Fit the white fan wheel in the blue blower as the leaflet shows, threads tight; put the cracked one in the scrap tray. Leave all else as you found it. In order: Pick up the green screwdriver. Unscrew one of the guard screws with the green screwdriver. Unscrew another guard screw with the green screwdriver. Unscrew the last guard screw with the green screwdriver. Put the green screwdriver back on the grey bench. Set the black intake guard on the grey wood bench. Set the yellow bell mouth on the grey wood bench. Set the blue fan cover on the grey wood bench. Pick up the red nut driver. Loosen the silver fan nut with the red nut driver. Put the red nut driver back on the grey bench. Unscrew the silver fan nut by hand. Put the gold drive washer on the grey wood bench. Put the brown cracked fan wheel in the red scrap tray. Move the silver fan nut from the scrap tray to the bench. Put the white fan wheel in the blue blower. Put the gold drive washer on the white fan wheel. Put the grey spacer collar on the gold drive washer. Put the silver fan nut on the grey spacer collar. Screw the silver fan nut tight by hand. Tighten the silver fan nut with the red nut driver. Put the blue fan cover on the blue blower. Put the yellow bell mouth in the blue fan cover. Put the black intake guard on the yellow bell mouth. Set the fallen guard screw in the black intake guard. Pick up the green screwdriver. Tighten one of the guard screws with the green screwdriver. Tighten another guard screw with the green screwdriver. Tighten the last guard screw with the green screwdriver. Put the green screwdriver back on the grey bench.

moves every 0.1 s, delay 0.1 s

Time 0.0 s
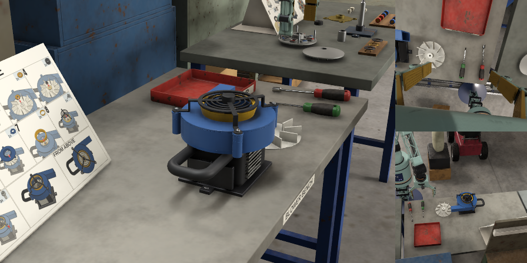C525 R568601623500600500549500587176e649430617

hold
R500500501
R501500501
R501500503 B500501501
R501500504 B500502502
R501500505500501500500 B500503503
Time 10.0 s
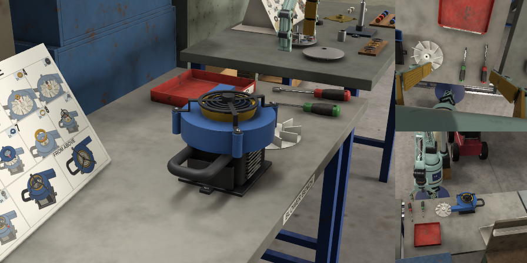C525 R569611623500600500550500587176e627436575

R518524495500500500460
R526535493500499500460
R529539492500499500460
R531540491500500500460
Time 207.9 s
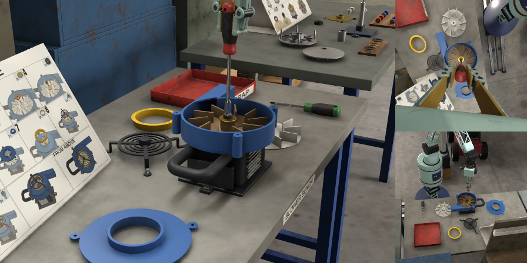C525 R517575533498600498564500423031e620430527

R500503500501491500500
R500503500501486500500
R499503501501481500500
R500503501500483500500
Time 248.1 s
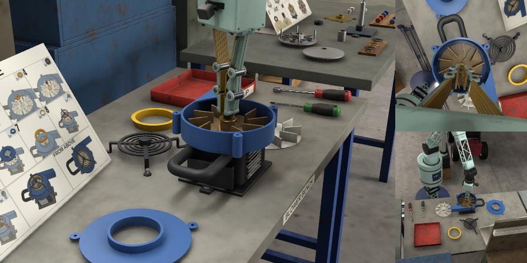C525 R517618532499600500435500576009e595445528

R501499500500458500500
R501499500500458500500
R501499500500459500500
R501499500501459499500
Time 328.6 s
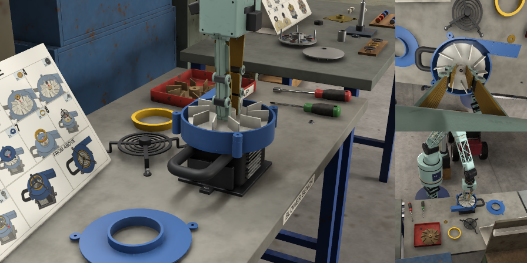C525 R516621532500600500549500587031e593446528

R500506500
R500505499
R500506500
R501506500
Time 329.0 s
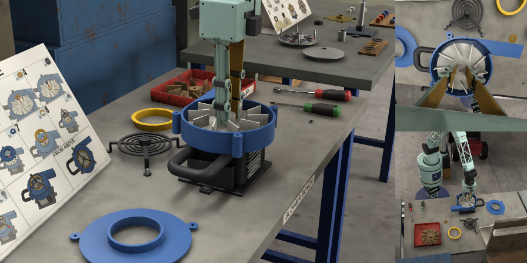C525 R516623532500600500549500587031e592447528

R500506500
R500505500
R500505500
R500503500
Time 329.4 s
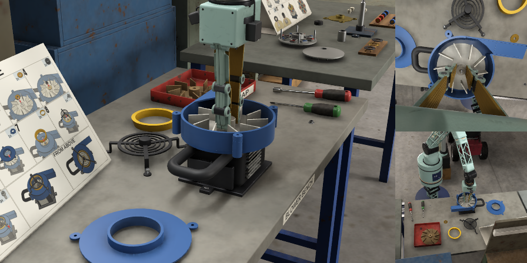C525 R516626532500600500549500587031e590448528

hold
hold
R500501500500500500513
hold
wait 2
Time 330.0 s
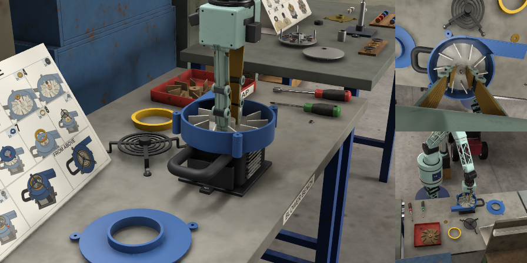C525 R516626532500600500549500587039e589449528

hold
hold
R500496500
R500490500
R500479504500501500507
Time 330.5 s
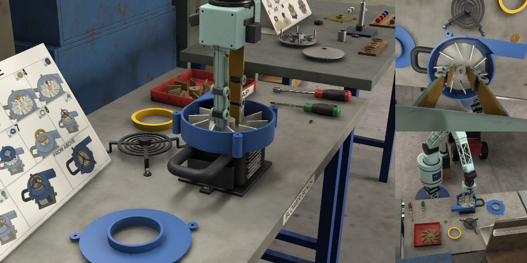C525 R516626532500600500549500587044e590449528

R499468511
R499468525500503500500
R497479541500506500500
R496494554500508499500
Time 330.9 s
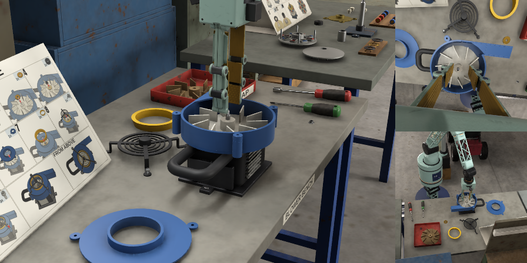C525 R516615537499600500551500586051e597443530

R496500558500509499500
R496501558500509499500
R497502558501509500500
R496503559501509500500
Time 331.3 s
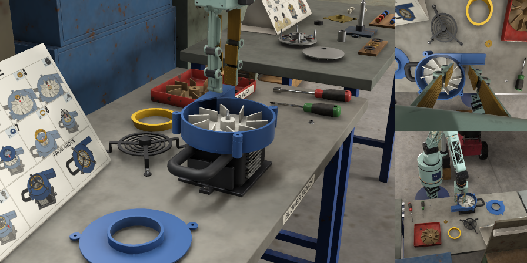C525 R515613559500600499561501579051e597445543

R497503558502508500500
R496504558502508500500
R497507557502508500500
R497517550502508500500
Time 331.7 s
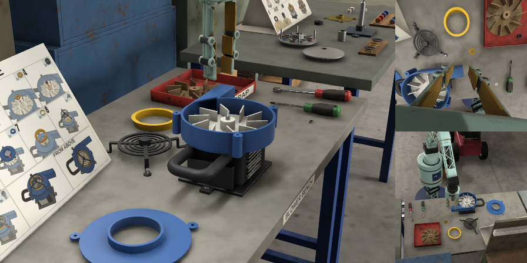C525 R514614583500600498570501571051e595449556

R497534536502506500500
R498549520
R499555508
R500552501
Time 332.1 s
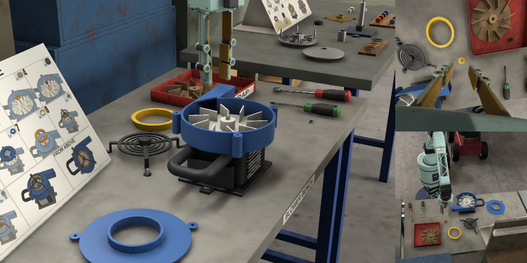C525 R513626599501600498576501565051e588457567

R500542499
R501526499
R501512499
hold
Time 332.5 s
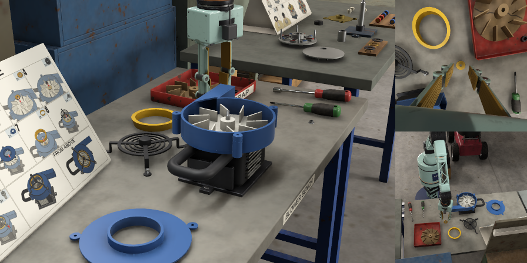C525 R513643600501600499576500565051e580467571

hold
hold
hold
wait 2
R500512500
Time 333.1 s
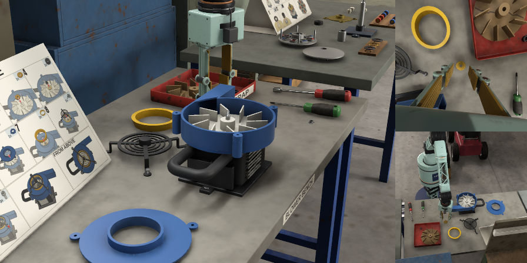C525 R513644600500600500576500565051e580467570

R499524500
R499527500
R500519500
R500508500
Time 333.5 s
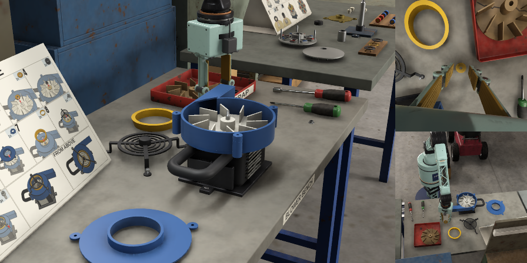C525 R513652600501600499576500565051e576471572

hold
hold
R501500500500500501477
hold
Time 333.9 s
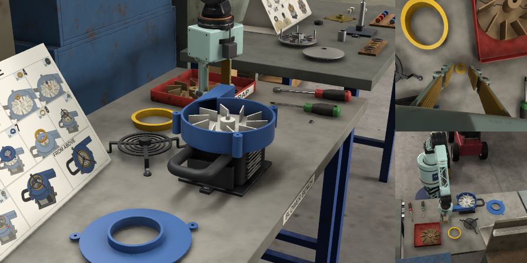C525 R513653600500600500576500565051e575472573

hold
R499501500
hold
hold
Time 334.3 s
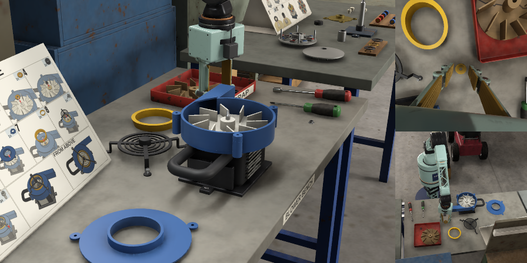C525 R513654600500600500576501565049e575472573

hold
hold
R500501500
R500498500
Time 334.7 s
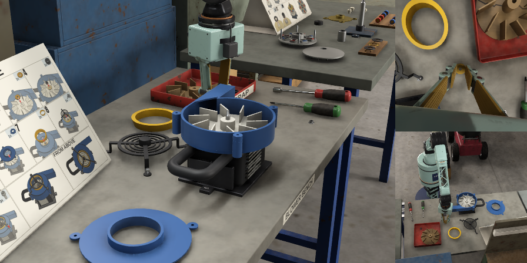C525 R513653600500600500576501565028e576472573

R500492500
R500479500
R500467499
R500456498
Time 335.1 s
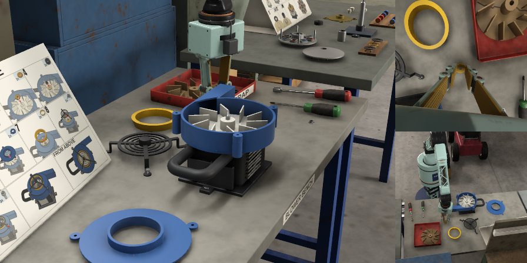C525 R513650600499600500576501565028e577470572

R500450497
R500447496500500499500
R501447492
R501456480
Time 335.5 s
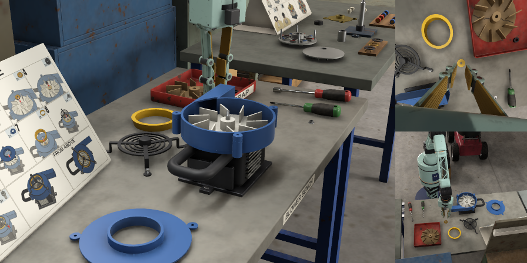C525 R513630599499600500576501565028e587458567

R502466466
R503480454
R503489449
R503495446
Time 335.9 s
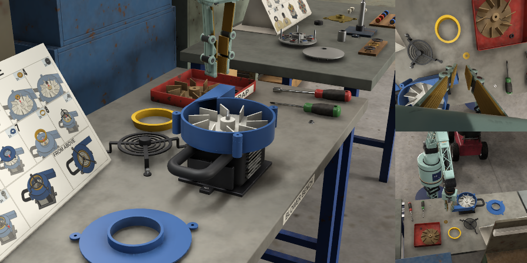C525 R514615586499600501576500565028e595449557

R503495446
R504495446
R504495446
R504495446
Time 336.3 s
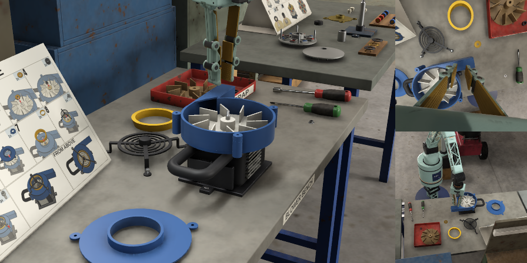C525 R515613564499600502576500565028e597445544

R504496446
R504496447
R503499450
R502508465
